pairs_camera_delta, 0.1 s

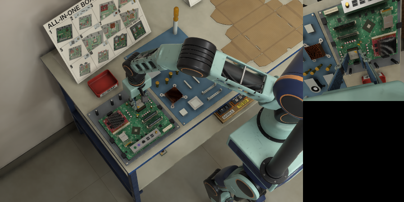R -51 5 1659, 2 46 89, -80 54 -27, 37. Base. Camera 1521, -2 -47 -88

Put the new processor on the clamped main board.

position x=+1 y=+4 z=+3 grip=-6 | base forward=+0 left=+0 turn_left=+0.0
